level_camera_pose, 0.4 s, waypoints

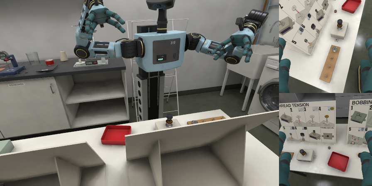R -130 41 614, 34 51 -79, -94 14 -32, 112, tips 19 -66 131, 19 66 131, -19 66 131, -19 -66 131. L 375 162 632, -64 60 -48, -50 14 85, 112, tips 19 66 131, 19 -66 131, -19 -66 131, -19 66 131. Base. Camera 485, -2 46 89, 100 4 0
R467510404534551421406514468112t500500500i500500500m500500500r500500500 L594541408436560452450514585112t500500500i500500500m500500500r500500500 B500500500

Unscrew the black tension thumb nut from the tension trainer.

L593541408 B477395455
